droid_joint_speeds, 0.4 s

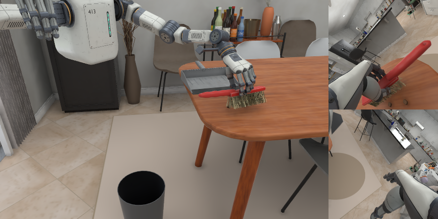R joints 97 80 -54 105 -102 102 -145, 402 -378 1103, -1 0 -100, 96 -27 -1, 96, tips 15 -12 123, 21 106 124, 4 106 125, -13 107 122, -28 104 102. L joints 65 10 -30 35 47 -48 -30, 697 136 845, 24 0 -97, -85 49 -20, 30, tips 16 -25 124, 22 -70 126, 4 -69 125, -13 -69 122, -27 -66 109. Torso joints 506. Camera 1024 -675 1190, -58 68 -44, 77 64 -2

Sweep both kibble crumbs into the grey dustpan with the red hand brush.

[0.00, 0.00, 0.00, 0.00, 0.00, 0.00, 0.00, 0.00, 0.000, 0.000, 0.000, 0.000, 0.000, 0.000, 0.000, 0.000, 0.000, 0.000, 0.000, 0.000, 0.000, 0.000, 0.000, -0.10, 0.02, 0.04, -0.04, 0.12, 0.08, -0.27, 0.84, 0.000, 0.000, 0.000, 0.000, 0.000, 0.000, 0.000, 0.000, 0.000, 0.000, 0.000, 0.000, 0.000, 0.000, 0.000, 0.000]
